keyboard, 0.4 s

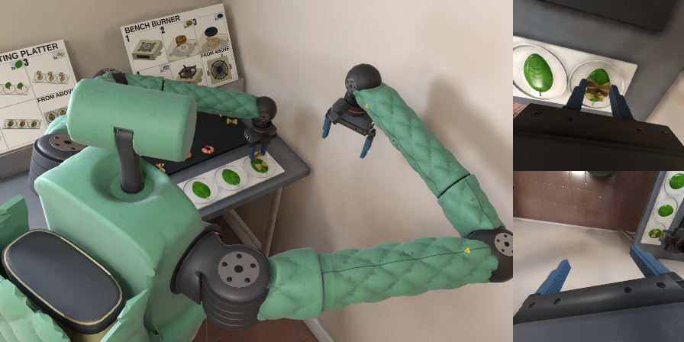R 342 950 1058, 0 100 0, -82 0 58, 110. L 137 1311 1367, 0 100 0, 83 0 56, 41. Base. Camera 1365, 7 71 70, 99 -10 0

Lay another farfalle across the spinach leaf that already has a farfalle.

L> f20 x5
